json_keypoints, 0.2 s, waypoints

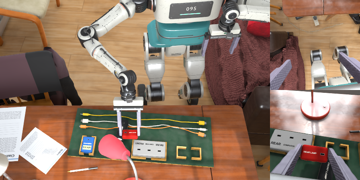R 627 -337 856, 60 -3 -80, -13 -99 -7, 71. L 300 120 986, 0 0 -100, 0 -100 0, 128. Base. Camera 1251 -366 2113, -56 5 -83, 9 100 0
{"right": {"points": [555.0, -333.3, 951.8, 632.8, -291.6, 858.6, 620.8, -381.4, 852.7]}, "left": {"points": [300.3, 120.0, 1106.4, 300.4, 45.9, 986.5, 300.3, 193.9, 986.3]}, "base": [0.0, 0.0, 0.000]}

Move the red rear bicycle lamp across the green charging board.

{"right": {"points": [571.6, -382.7, 946.8, 649.6, -348.0, 853.3, 636.8, -427.6, 848.0]}, "left": {"points": [300.5, 119.9, 1106.1, 300.5, 45.9, 986.1, 300.4, 193.9, 986.1]}, "base": [0.2, 0.0, 0.000]}
